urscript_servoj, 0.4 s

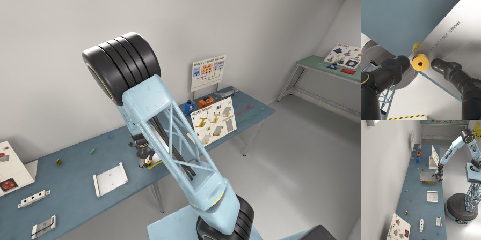R joints -33 33 -18 126 24 24 39, 549 158 121, 0 -1 -100, 73 -69 1, 32, tips 0 -29 175, 30 110 169, 0 26 178, -30 114 166. Torso joints 630. Base. Camera 16 170 927, 68 -30 -67, -40 -92 0
servoj([-0.5840, 0.5822, -0.3135, 2.2004, 0.4204, 0.4128, 0.6872])
rq_move(202)
set_thumb([0.000, -0.029, 0.175])
set_index([0.030, 0.110, 0.169])
set_middle([0.000, 0.026, 0.178])
set_ring([-0.030, 0.114, 0.166])
set_torso([0.630])
set_base([0.000, 0.000, 0.0000])

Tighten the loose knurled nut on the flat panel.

servoj([-0.3872, 0.5613, -0.0806, 2.1982, 0.1062, 0.3850, 0.0381])
rq_move(201)
set_thumb([0.000, -0.029, 0.176])
set_index([0.030, 0.125, 0.157])
set_ring([-0.030, 0.125, 0.157])
